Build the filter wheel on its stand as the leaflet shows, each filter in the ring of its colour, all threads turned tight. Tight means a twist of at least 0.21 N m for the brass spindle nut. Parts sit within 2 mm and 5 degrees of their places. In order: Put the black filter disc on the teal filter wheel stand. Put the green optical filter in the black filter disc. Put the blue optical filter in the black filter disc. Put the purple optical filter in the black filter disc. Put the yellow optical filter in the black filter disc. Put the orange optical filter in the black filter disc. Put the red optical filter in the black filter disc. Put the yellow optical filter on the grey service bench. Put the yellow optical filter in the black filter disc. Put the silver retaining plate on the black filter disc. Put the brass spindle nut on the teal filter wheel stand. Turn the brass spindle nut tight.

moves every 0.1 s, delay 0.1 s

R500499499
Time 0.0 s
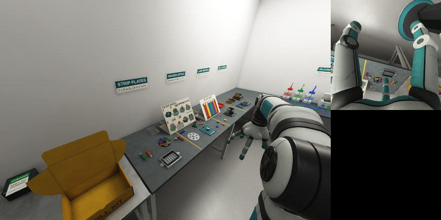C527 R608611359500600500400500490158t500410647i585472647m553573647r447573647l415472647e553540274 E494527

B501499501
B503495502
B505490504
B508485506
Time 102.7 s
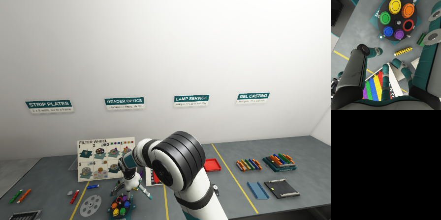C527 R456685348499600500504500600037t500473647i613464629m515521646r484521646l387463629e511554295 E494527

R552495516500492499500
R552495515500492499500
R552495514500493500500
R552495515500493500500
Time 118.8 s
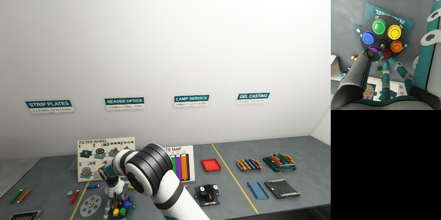C527 R430699345500600500413500549011t500487645i613463629m508511646r492511646l389464631e492569300 E494527

Rt500504498i499500501m497496498r503496498l498499498
Rt500513491i498501502m490489491r510489491l500500499
Rt500499501i502499498m499501500r501501500l498500498
R501501499t500506497i500500499m494495496r506495496l501500500
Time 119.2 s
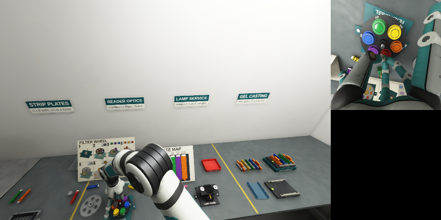C527 R430699345500600500413500549000t500495642i610464632m506505644r494505644l390464632e492569300 E494527

R500504499t500501500i493502506m497498499r503499499l506502505
R500507500t500495503i502499498m500503502r500503502l498499498
R500507500t500496502m500503501r500503501l497499498
R501506499t500496503i504499497m500503502r500503502l495499496
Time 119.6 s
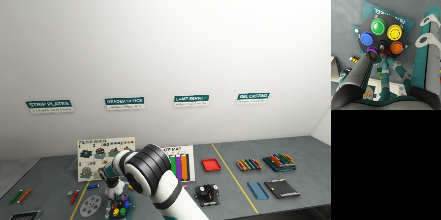C527 R429701345500600500413500549002t500492644i608465634m507506645r493506645l391464632e491570300 E494527

R502507498t500496503i503499497m500504502
Rt500496502m500503501
R502506499t500502499i501500499m497499499r503499499l501500501
R502501499t500505497i495502505m495496497r505496497l504501504
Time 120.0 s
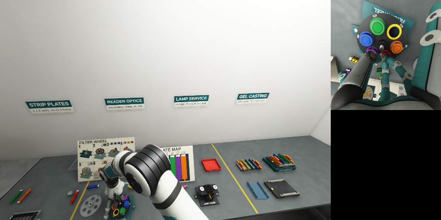C527 R429701346500600500413500549002t500492644i612463630m507506645r493506645l389464631e490571301 E494527

R502493498t500505498r504497498l507502506
R502484498t500495503i502499498m500504502r499504502l498499498
R502477499t500495503
R502475499m500503501r500503501
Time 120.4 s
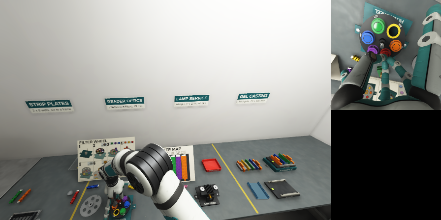C527 R429697345500600500413500549003t500491645i609464632m507507646r493507646l391465633e492569299 E494527

R502476499
R501485499i501500499
hold
hold
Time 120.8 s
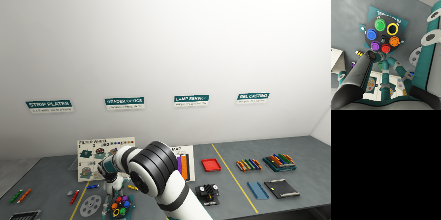C527 R429690345500600500413500549007t500489647i613463629m507509647r493509647l388463630e495565297 E494527

hold
R501498499
hold
hold
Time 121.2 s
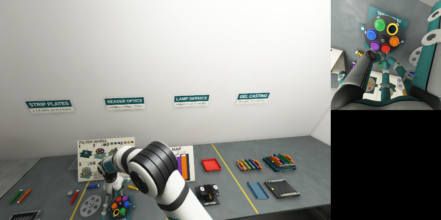C527 R429690345500600500413500549007t500489647i613463629m507509647r493509647l388463630e495565297 E494527

hold
hold
hold
hold
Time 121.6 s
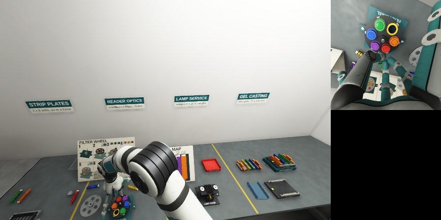C527 R429690345500600500413500549007t500489647i613463629m507509647r493509647l388463630e495565297 E494527

hold
hold
hold
hold
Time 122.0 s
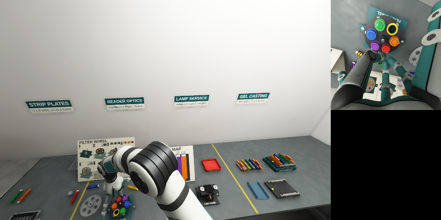C527 R429690345500600500413500549007t500489647i613463629m507509647r493509647l388463630e495565297 E494527

hold
hold
hold
hold
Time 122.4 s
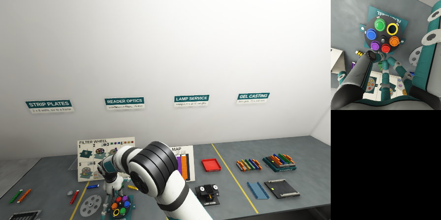C527 R429690345500600500413500549007t500489647i613463629m507509647r493509647l388463630e495565297 E494527

hold
hold
hold
hold
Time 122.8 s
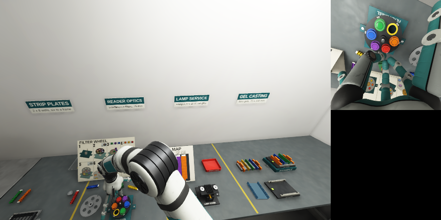C527 R429690345500600500413500549007t500489647i613463629m507509647r493509647l388463630e495565297 E494527

hold
hold
hold
hold
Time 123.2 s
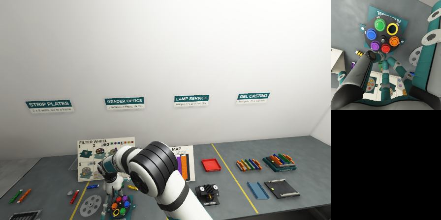C527 R429690345500600500413500549007t500489647i613463629m507509647r493509647l388463630e495565297 E494527

hold
hold
hold
hold
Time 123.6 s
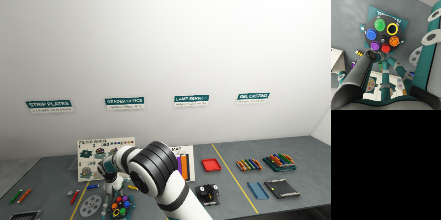C527 R429690345500600500413500549007t500489647i613463629m507509647r493509647l388463630e495565297 E494527

hold
hold
hold
hold
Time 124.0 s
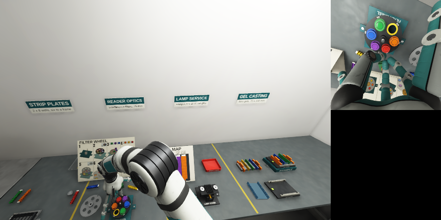C527 R429690345500600500413500549007t500489647i613463629m507509647r493509647l388463630e495565297 E494527

hold
hold
hold
hold
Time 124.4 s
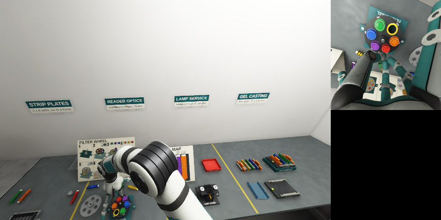C527 R429690345500600500413500549007t500489647i613463629m507509647r493509647l388463630e495565297 E494527

hold
hold
hold
E508508
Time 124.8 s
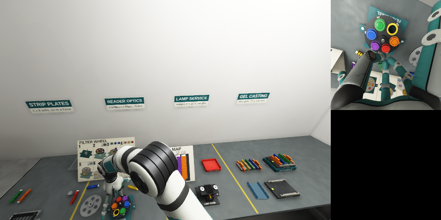C527 R429690345500600500413500549007t500489647i613463629m507509647r493509647l388463630e495565297 E494527

E532530
E565561
E597591
E615608
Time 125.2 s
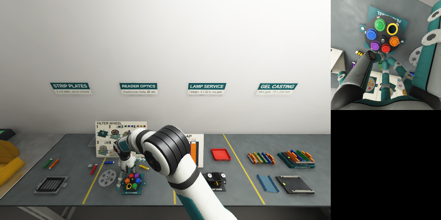C536 R450686356500600499422500563007t500489647i613463629m507509647r493509647l388463630e507561298 E504536

E616609
E598592
E565561
hold
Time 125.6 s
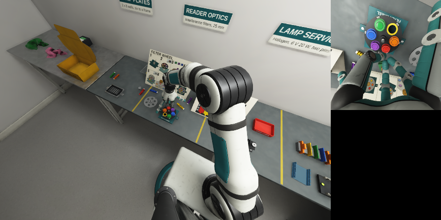C561 R514677371500600499459500591007t500489647i613463629m507509647r493509647l388463630e539552294 E531561

hold
hold
hold
hold
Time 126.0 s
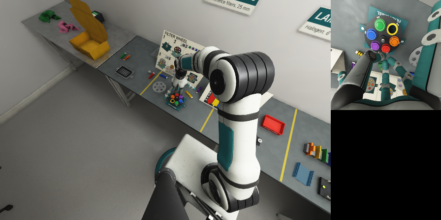C565 R524676371500600499466500594007t500489647i613463629m507509647r493509647l388463630e543551292 E535565

hold
hold
hold
hold
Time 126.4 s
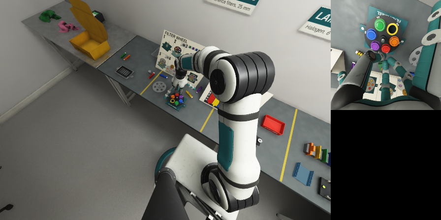C565 R525676371500600499466500594007t500489647i613463629m507509647r493509647l388463630e543551292 E535565

hold
E507498
E526494
E554488
E585481
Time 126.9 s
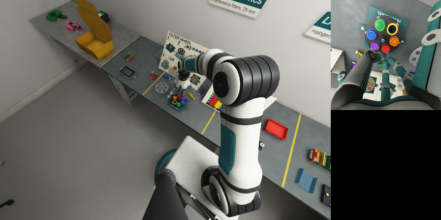C565 R532676369500600499472500596007t500489647i613463629m507509647r493509647l388463630e546551289 E538564

E614475
E637469
E653466
E660464
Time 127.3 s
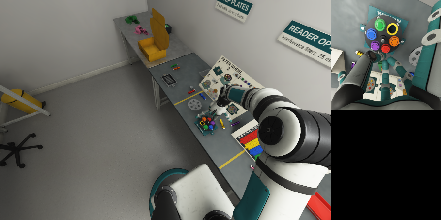C558 R593678337500600500521500598007t500489647i613463629m507509647r493509647l388463630e567553259 E567558

E659465
E650467
E632471
E607476
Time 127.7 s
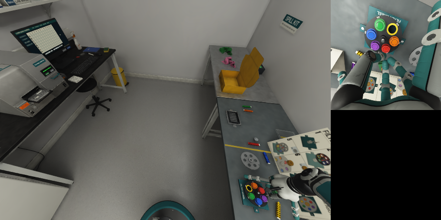C550 R638681254499600500577500563007t500489647i613463629m507509647r493509647l388463630e570556210 E606549

E576483
E544490
hold
hold
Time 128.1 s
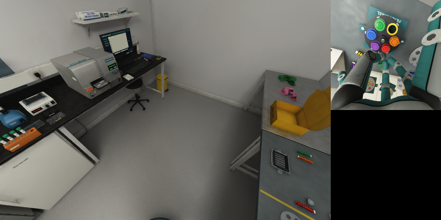C545 R639682208499600500594500535007t500489647i613463629m507509647r493509647l388463630e560557188 E624545

hold
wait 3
E499500
E492500
E480501
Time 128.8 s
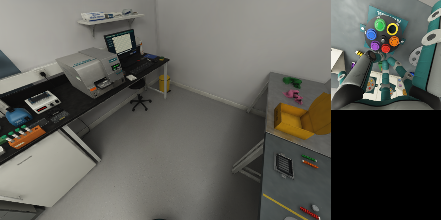C545 R639682206499600500594500534007t500489647i613463629m507509647r493509647l388463630e560558187 E625545

E464501
E446502
E429502
E411502
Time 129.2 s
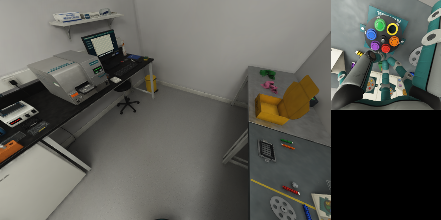C546 R641682229499600500587500549007t500489647i613463629m507509647r493509647l388463630e566557197 E615545

E395503
E379503
E365504
E352504
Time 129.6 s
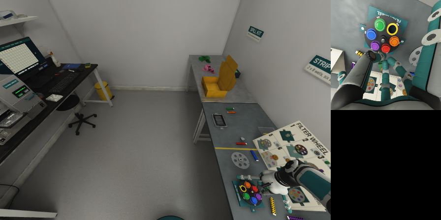C546 R626682291500600500556500583007t500489647i613463629m507509647r493509647l388463630e573557229 E589546

E341505
E331505
E322505
E315505
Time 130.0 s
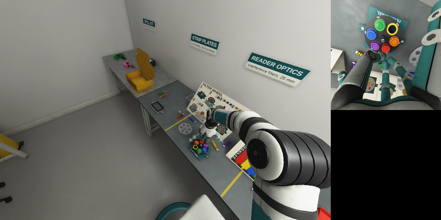C548 R557682357500600499490500599007t500489647i613463629m507509647r493509647l388463630e556557275 E549547

E310505
E308505
E306505
E307506
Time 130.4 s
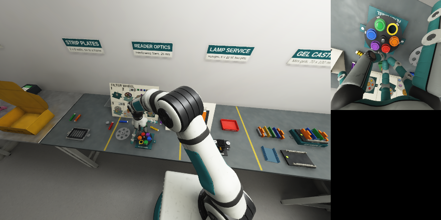C549 R445681356500600499420500560007t500489647i613463629m507509647r493509647l388463630e504556301 E502548

E309506
E313505
E319505
E327505
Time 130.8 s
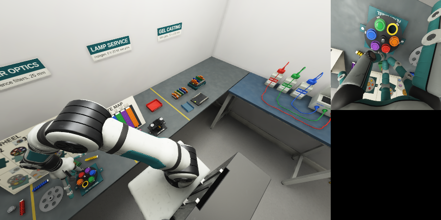C550 R370681274501600500402500481007t500489647i613463629m507509647r493509647l388463630e451556280 E454550

E337505
E348504
E360504
E374503
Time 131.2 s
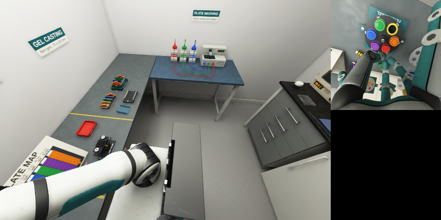C551 R373680178501600500437500422007t500489647i613463629m507509647r493509647l388463630e430555235 E414551

E388503
E405503
E422502
E439502
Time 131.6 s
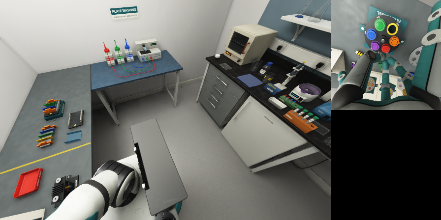C552 R411680124500600500481500402007t500489647i613463629m507509647r493509647l388463630e436555201 E386552

E457501
hold
hold
hold
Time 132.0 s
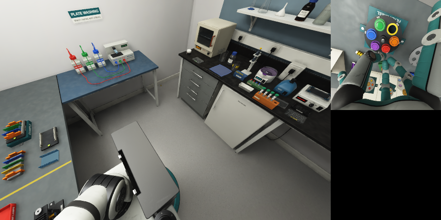C552 R432680109500600500499500400007t500489647i613463629m507509647r493509647l388463630e442555190 E375552

hold
hold
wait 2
R494496512499501500500
R487493524499502500500
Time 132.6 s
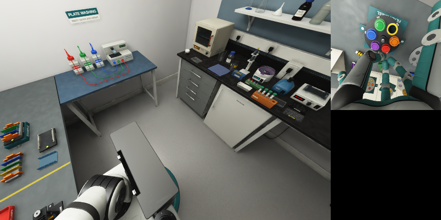C552 R433680109500600500499500400007t500489647i613463629m507509647r493509647l388463630e442555190 E375552

R480491536500503500500
R477491543500504500500
R475491548500504500500
R475491550500504500500
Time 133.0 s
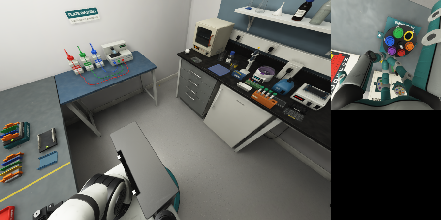C552 R422676128501600499494499400007t500489647i613463629m507509647r493509647l388463630e439545202 E375552

R474491550501505501500
R474491549501505501500
R473491549500505500500
R472491549500504500500
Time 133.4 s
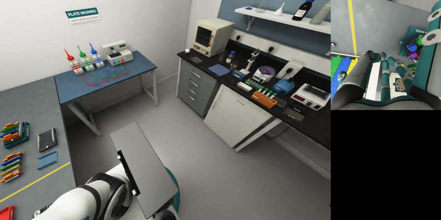C552 R412673146500600499487499401007t500489647i613463629m507509647r493509647l388463630e437539213 E375552

R471491548501504500500
R470491547501504500500
R468492546501505501500
R467492546501505501500
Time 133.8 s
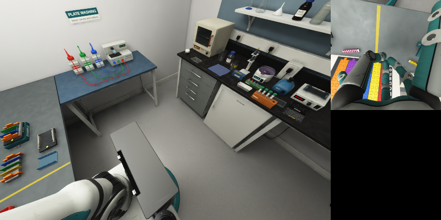C552 R400670167501600499481499402007t500489647i613463629m507509647r493509647l388463630e436534226 E375552

R468491546501504501500
R469490545500504500500
R471491543500505500500
R475491541501505501500
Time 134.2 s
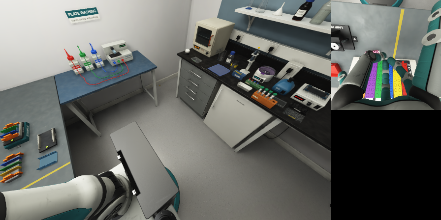C552 R386666186501600499474499403007t500489647i613463629m507509647r493509647l388463630e436531236 E375552

R481492535501503501500
R487493527501502501500
R493496516
hold
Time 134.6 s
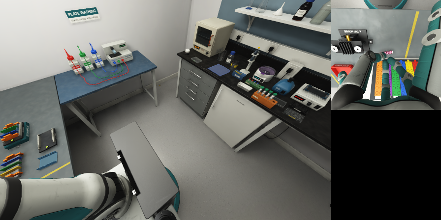C552 R379663199500600499470499405007t500489647i613463629m507509647r493509647l388463630e438530242 E375552

hold
hold
hold
hold
R499500500
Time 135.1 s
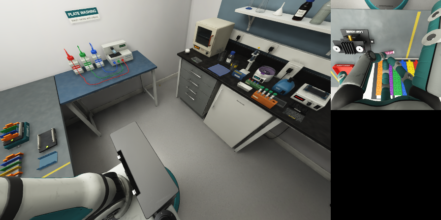C552 R379663200500600500470500405007t500489647i613463629m507509647r493509647l388463630e439530243 E375552

R499501500
hold
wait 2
E505500
E520499
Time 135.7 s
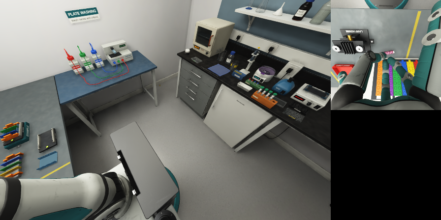C552 R378663199500600500470500405007t500489647i613463629m507509647r493509647l388463630e438530242 E375552

E544497
E573496
E600494
E625493
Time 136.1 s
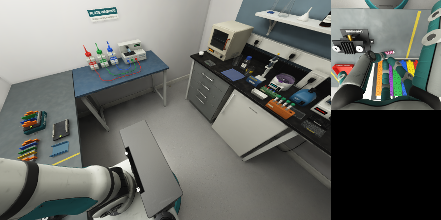C552 R375664218500600500456500410007t500489647i613463629m507509647r493509647l388463630e441531252 E384551

E645491
E660490
R501499501 E669490
E672490
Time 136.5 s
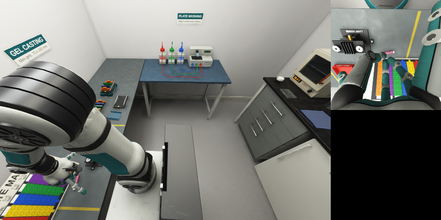C550 R390664290500600500413500450007t500489647i613463629m507509647r493509647l388463630e463531281 E418549

E669490
E660490
E646491
E626493
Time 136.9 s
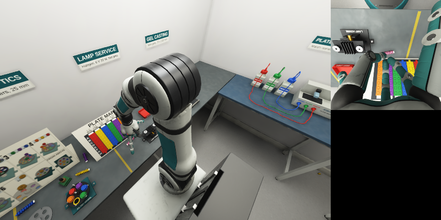C547 R459665349500600500402500521007t500489647i613463629m507509647r493509647l388463630e508532293 E460547

E602494
E574496
E544497
hold
